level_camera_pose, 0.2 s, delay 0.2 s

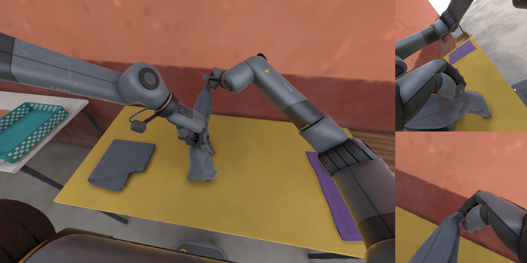R 55 363 586, -32 88 35, 12 -33 94, 0, tips 18 46 120, 25 59 124, 6 57 124, -13 53 121. L -14 361 265, 1 100 -1, -100 1 0, 0, tips 17 -48 119, 24 -56 123, 6 -59 124, -13 -55 121. Base. Head 9 49. Camera 962, 0 75 66, 100 0 0
R514591396468588535512467594000t500500500i500500500m500500500r500500500 L496590316501600499400501500000t500500500i500500500m500500500r500500500 B500500500 E500500

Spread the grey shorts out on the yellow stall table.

R500580398460581542512459590000t503519491i499483493m500492496 L483579317500600499400500500000t503484492i499511496m500508496
